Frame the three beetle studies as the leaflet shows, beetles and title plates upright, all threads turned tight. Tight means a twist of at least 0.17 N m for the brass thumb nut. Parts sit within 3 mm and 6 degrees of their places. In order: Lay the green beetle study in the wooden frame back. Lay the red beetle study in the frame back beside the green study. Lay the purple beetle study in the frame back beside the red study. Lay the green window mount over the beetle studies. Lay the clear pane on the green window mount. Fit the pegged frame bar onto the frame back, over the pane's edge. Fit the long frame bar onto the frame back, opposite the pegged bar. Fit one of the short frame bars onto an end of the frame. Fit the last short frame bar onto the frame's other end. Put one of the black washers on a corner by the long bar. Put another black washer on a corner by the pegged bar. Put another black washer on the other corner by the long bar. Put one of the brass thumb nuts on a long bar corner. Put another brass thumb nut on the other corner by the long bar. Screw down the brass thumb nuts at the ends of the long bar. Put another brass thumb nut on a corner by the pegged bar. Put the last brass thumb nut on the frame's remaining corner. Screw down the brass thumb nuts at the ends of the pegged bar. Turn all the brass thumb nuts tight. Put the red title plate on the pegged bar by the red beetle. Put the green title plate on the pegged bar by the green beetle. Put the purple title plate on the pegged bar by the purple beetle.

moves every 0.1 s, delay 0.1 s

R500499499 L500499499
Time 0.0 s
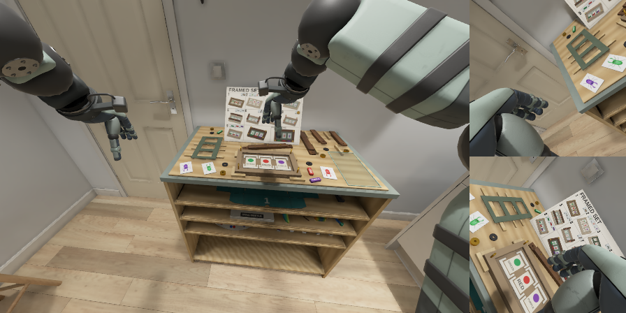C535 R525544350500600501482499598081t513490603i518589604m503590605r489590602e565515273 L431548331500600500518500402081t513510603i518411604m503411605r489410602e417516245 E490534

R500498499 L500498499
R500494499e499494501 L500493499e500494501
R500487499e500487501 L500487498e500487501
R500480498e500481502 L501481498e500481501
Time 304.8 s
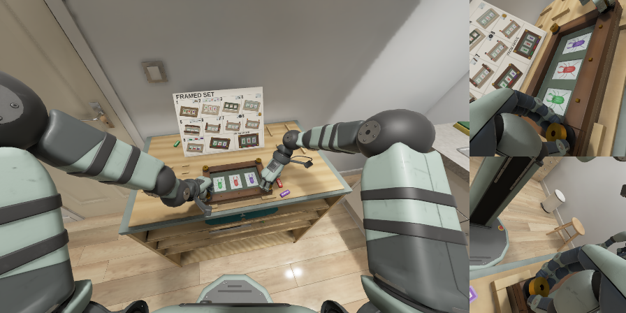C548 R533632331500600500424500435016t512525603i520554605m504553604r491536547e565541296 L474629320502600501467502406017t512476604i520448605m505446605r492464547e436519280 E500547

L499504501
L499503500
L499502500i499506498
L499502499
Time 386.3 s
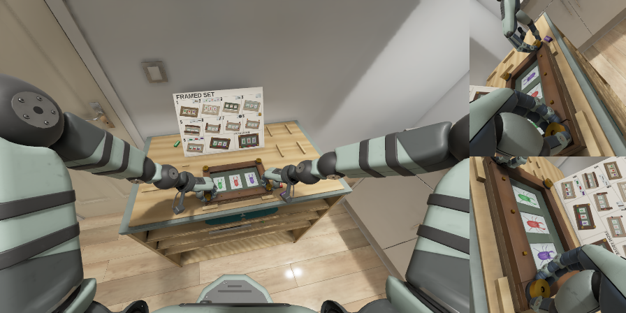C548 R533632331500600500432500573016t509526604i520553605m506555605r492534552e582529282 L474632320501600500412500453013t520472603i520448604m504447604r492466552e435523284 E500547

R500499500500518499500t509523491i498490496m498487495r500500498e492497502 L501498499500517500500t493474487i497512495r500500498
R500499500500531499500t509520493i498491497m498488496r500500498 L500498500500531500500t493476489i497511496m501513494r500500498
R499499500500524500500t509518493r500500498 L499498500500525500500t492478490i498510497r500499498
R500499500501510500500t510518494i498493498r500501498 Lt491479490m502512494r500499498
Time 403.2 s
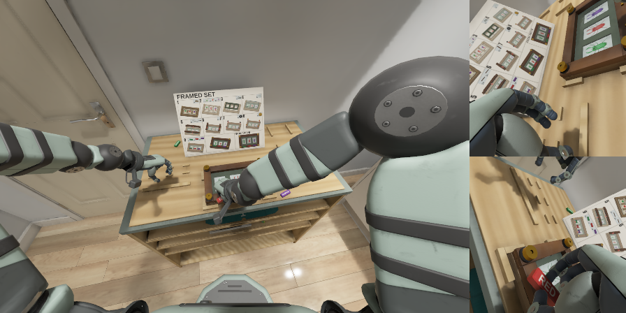C548 R489625314500600501442500581006t515526590i515551591m505538553r492536547e541519280 L433618334500600500443500418034t513484605i520438606m505438606r492466555e417517269 E500547

hold
hold
R500499498
R501499498 L501499499
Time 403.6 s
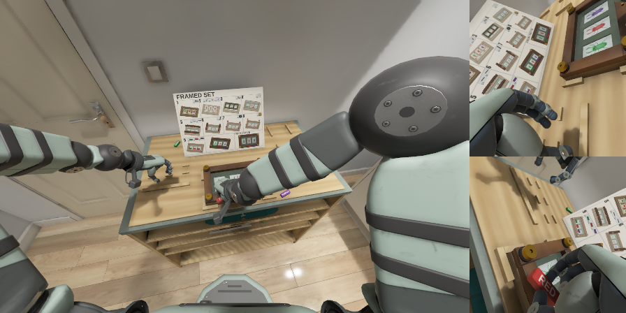C548 R489625314500600501442500581006t515526590i515551591m505538553r492536547e541519280 L432618334500600500443500418034t513484605i520438606m505438606r492466555e417517269 E500547

hold
hold
hold
B501502496
B503508485
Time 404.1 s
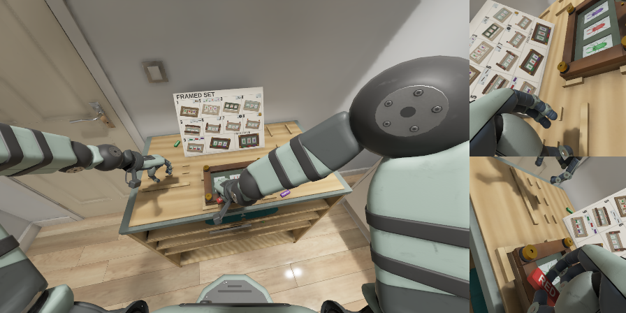C548 R489625313500600501442500581006t515526590i515551591m505538553r492536547e541519280 L432618334500600500443500418034t513484605i520438606m505438606r492466555e417517269 E500547

B506516469
B509524454
B511530442
B513534433
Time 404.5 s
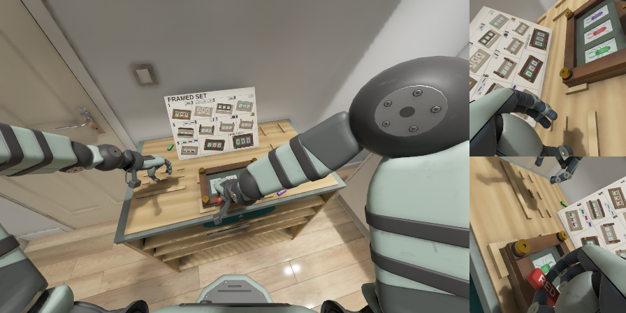C548 R488625314500600501442499581006t515526590i515551591m505538553r492536547e540519280 L432618334500600500443500418034t513484605i520438606m505438606r492466555e416517270 E500547

B515536428
B515536428
B514534433
B512530441
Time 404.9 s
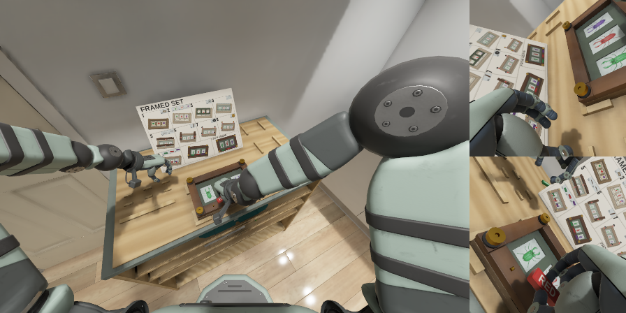C548 R489625314500600501442500581006t515526590i515551591m505538553r492536547e542519280 L432618334501600500443500418034t513484605i520438606m505438606r492466555e417517269 E500547

B510524452
B506517467
B503508484
R502499498500500500500
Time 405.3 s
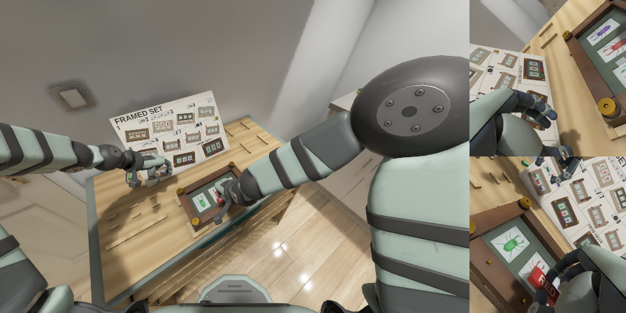C548 R489625313500600500442500581006t515526590i515551591m505538553r492536547e542519279 L433618333501600499443500418034t513484605i520438606m505438606r492466555e418517268 E500547

hold
hold
hold
hold
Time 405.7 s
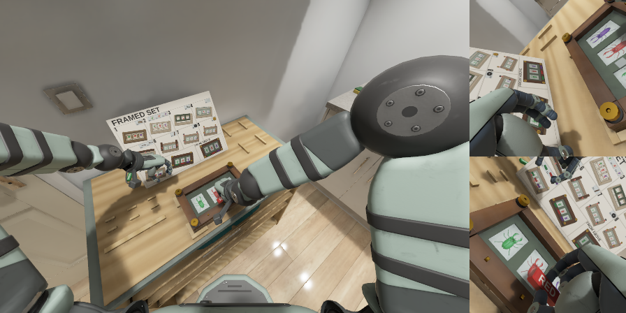C548 R489625313500600500442500581006t515526590i515551591m505538553r492536547e541519280 L432618334500600500443500418034t513484605i520438606m505438606r492466555e417517269 E500547

hold
hold
hold
hold
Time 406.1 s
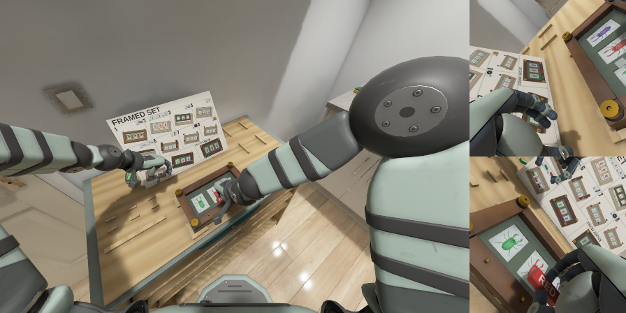C548 R489625313500600500442500581006t515526590i515551591m505538553r492536547e541519279 L432618334501600500443500418034t513484605i520438606m505438606r492466555e417517269 E500547

Lt500504501i499495501m500505497
Lt500512501i497485501m499518486
Lt500521500i495478500m499523472
Lt500522498i494479497m500519462
